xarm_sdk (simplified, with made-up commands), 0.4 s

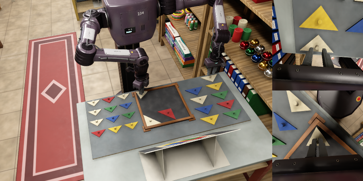R 356 -48 62, 0 0 -100, -66 76 0, 6. L 358 425 57, 0 0 -100, -7 -100 0, 24. Base. Camera 1288 -331 1153, -65 17 -74, 31 95 -5
right.set_servo_cartesian([356.0, -48.1, 61.6, -179.8, -0.2, -139.0])
right.set_gripper_position(49)
left.set_servo_cartesian([358.1, 425.4, 56.5, 179.8, 0.2, -4.3])
left.set_gripper_position(186)
base.move(0.0, 0.0, 0.0)

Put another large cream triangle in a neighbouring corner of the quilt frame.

right.set_servo_cartesian([356.9, -46.8, 44.2, -180.1, 0.4, -137.5])
right.set_gripper_position(48)
left.set_servo_cartesian([358.3, 426.3, 42.8, 179.7, 0.2, -4.3])
base.move(0.1, 0.1, 0.0)
